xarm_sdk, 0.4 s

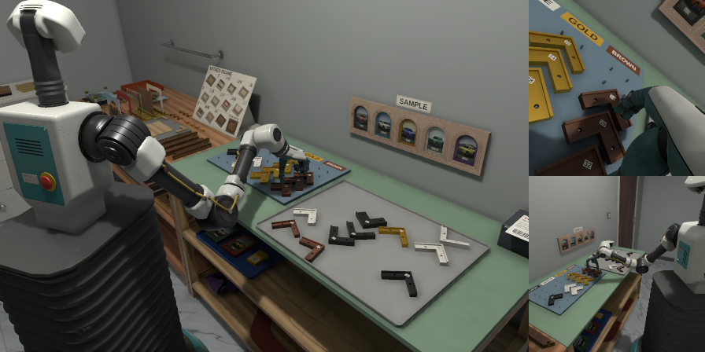R 555 -428 61, 3 -1 -100, 85 -52 3, 83, tips 15 -2 124, 24 96 125, 6 96 125, -10 40 66, -21 39 60. Base. Camera -654 -840 754, 81 35 -47, 37 -93 -6
arm.set_servo_cartesian([555.2, -428.1, 61.0, 178.1, -0.6, 58.5])
arm.set_gripper_position(736)
arm.move_thumb(14.8, -2.2, 124.2)
arm.move_index(23.5, 95.9, 125.4)
arm.move_middle(6.5, 95.8, 125.0)
arm.move_ring(-9.8, 40.3, 66.1)
arm.move_little(-20.9, 38.9, 59.7)
base.move(0.0, 0.0, 0.0)

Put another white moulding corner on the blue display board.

arm.set_servo_cartesian([497.5, -465.5, 61.3, 178.3, -0.3, 41.3])
arm.set_gripper_position(739)
arm.move_thumb(14.7, -2.2, 124.1)
arm.move_index(23.5, 96.4, 125.4)
arm.move_middle(6.4, 96.5, 125.0)
arm.move_ring(-9.8, 40.4, 66.1)
arm.move_little(-20.7, 38.8, 59.7)
base.move(0.0, 0.1, 0.0)
